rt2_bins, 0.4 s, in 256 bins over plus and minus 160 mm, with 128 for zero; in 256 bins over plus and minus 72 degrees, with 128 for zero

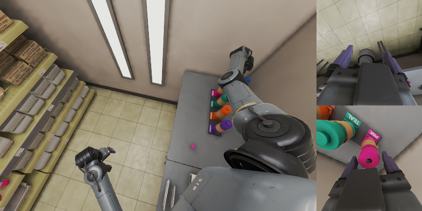R 188 -796 989, 0 1 -100, 96 -27 0, 75. L 432 167 969, 0 0 -100, 0 -100 0, 94. Base. Head -46 65. Camera 202 -43 1737, 29 -30 -91, -72 -70 0

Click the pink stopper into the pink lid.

0 135 131 151 127 128 149 145 128 128 128 128 128 128 0 128 128 128 128 128
